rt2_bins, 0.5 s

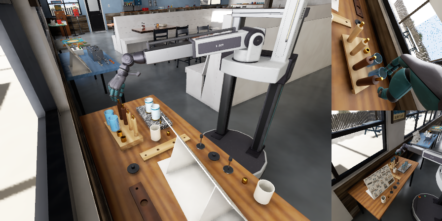R 737 -460 192, 9 -24 -97, 94 34 0, 46, tips 15 17 122, 24 78 123, 6 78 123, -9 31 79, -18 32 71. Base. Camera 1213 423 683, -60 -60 -53, -69 72 -4

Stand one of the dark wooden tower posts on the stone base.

0 128 128 86 128 128 128 174 128 136 128 128 121 128 128 119 128 128 128 128 128 128 128 128 128 128
